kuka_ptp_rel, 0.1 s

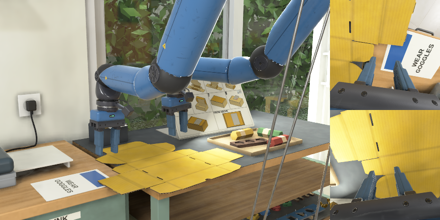R joints -15 27 65 -4 -94 15, 579 -96 956, -1 -7 -100, 1 100 -7, 43. L joints -5 26 64 -4 -91 4, 587 186 941, 0 7 -100, 1 100 7, 42. Torso joints 845. Base. Camera -390 766 1283, 76 -63 -19, -64 -77 -1

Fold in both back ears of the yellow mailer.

R: PTP_REL {A1 -0.04, A2 1.04, A3 -5.44, A4 -0.03, A5 4.41, A6 0.34}
L: PTP_REL {A1 0.02, A2 0.47, A3 -3.54, A4 -0.02, A5 3.07, A6 0.19}
